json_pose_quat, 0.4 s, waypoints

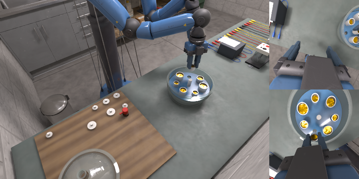R 608 22 143, 14 -10 -98, -59 -81 0, 26. L 509 209 184, 39 0 -92, 0 -100 0, 94. Base. Camera 850 -601 663, -49 44 -75, 71 70 -5
{"right": {"position": [0.608, 0.022, 0.143], "rotation": [0.026, 0.947, -0.309, 0.083], "gripper": 0.026}, "left": {"position": [0.509, 0.209, 0.184], "rotation": [0.001, -0.980, 0.000, -0.199], "gripper": 0.094}, "base": [0.000, 0.000, 0.000]}

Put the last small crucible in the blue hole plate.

{"right": {"position": [0.607, 0.022, 0.129], "rotation": [0.027, 0.947, -0.309, 0.083], "gripper": 0.021}, "left": {"position": [0.508, 0.209, 0.184]}}
